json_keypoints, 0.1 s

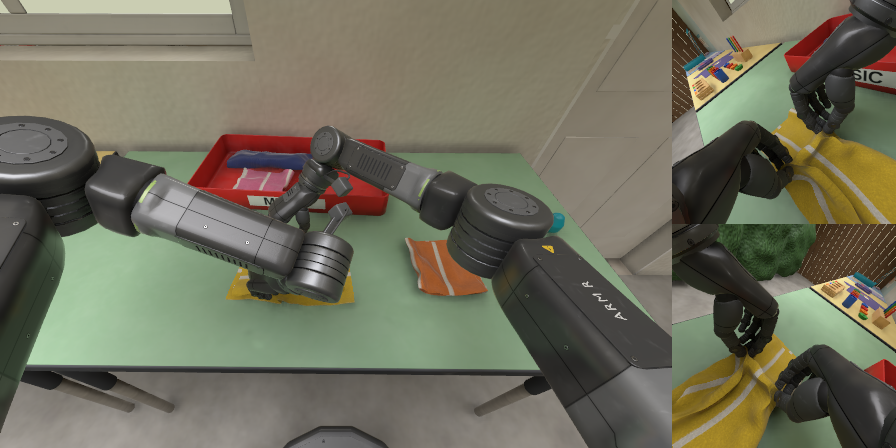R 509 94 51, -20 -2 -98, -30 95 4, 0, tips 15 42 123, 21 56 125, 4 55 125, -13 52 122, -28 54 109. L 422 100 50, 19 -4 -98, -42 -91 -4, 0, tips 16 -43 122, 21 -57 125, 4 -58 124, -13 -54 122, -28 -56 109. Base. Head 0 40. Camera 139 1 517, 68 0 -73, 0 -100 0
{"right": {"points": [532.9, 96.5, 168.4, 512.3, 84.1, 50.4, 506.3, 103.1, 51.1], "thumb": [15.4, 41.9, 122.7], "index": [21.3, 55.7, 124.7], "middle": [4.1, 55.0, 124.5], "ring": [-12.6, 52.0, 121.8], "little": [-27.7, 53.9, 109.0]}, "left": {"points": [399.3, 104.9, 168.1, 417.8, 90.5, 50.0, 426.1, 108.6, 50.8], "thumb": [15.7, -42.7, 122.1], "index": [20.8, -57.2, 124.8], "middle": [4.4, -57.7, 124.4], "ring": [-12.8, -53.8, 121.6], "little": [-27.9, -55.8, 109.4]}, "base": [0.0, 0.0, 0.000], "head": [0.001, 0.698]}

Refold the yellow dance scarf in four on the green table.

{"right": {"points": [530.2, 99.3, 158.7, 510.5, 86.0, 40.7, 504.0, 105.3, 41.4], "thumb": [15.4, 42.9, 122.0], "index": [21.2, 54.9, 123.7], "middle": [4.1, 54.8, 124.5], "ring": [-12.6, 51.9, 121.8], "little": [-27.6, 53.8, 109.0]}, "left": {"points": [397.1, 103.5, 158.5, 415.8, 89.4, 40.4, 423.7, 108.1, 41.2], "thumb": [16.8, -49.7, 119.8], "index": [21.0, -51.3, 122.8], "middle": [4.4, -55.2, 123.4], "ring": [-12.8, -53.7, 121.6], "little": [-28.0, -55.7, 109.4]}, "base": [-0.2, 0.0, 0.000]}
